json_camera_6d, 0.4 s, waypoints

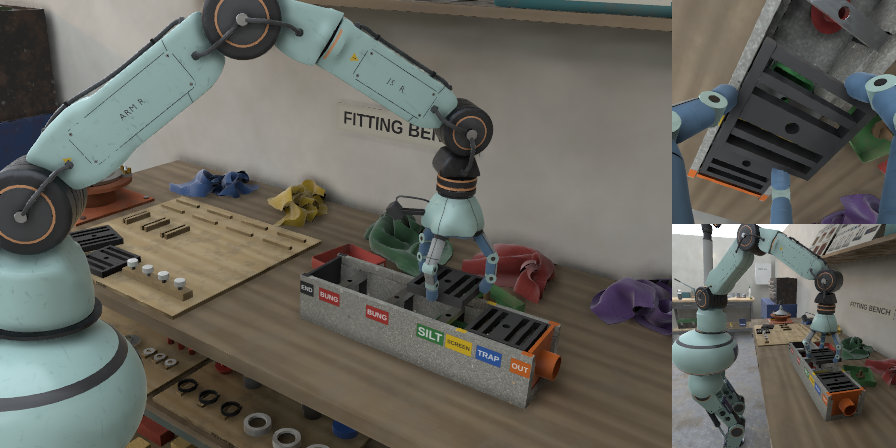R 177 91 1069, -3 93 37, 58 -29 76, 94, tips 0 -47 147, 53 27 147, -52 26 147. Base. Camera 616, 2 -93 -37
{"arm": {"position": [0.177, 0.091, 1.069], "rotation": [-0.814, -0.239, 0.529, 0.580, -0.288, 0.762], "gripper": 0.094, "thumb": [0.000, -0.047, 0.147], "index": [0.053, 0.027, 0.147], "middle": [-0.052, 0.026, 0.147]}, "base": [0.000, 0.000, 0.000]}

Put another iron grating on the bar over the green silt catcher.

{"arm": {"position": [0.182, 0.107, 1.070], "rotation": [-0.805, -0.232, 0.546, 0.593, -0.289, 0.752], "gripper": 0.079, "thumb": [0.000, -0.033, 0.145], "index": [-0.006, 0.014, 0.129], "middle": [0.006, 0.013, 0.128]}, "base": [0.000, 0.000, 0.000]}
